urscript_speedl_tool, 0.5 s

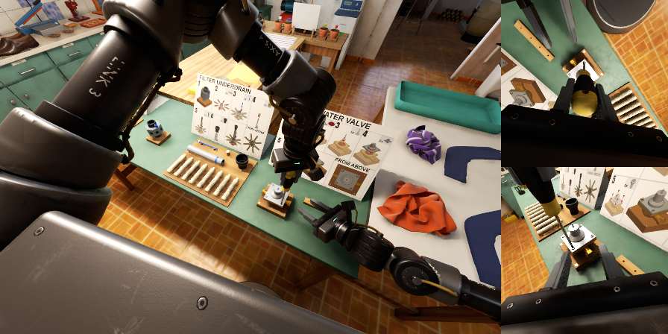R 189 573 282, -50 42 75, 83 0 55, 46. L 115 475 324, 0 100 0, -99 0 -16, 33. Base. Camera 705, 0 79 62, 100 0 0

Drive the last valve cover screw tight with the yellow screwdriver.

speedl(in_tool([0.000, 0.000, 0.000, 0.00, 0.00, 0.00]), a=5) # right
rq_move(147) # right
speedl(in_tool([0.002, -0.001, -0.008, 0.00, -0.01, -0.05]), a=5) # left
rq_move(254) # left
set_base([0.000, 0.000, 0.000])
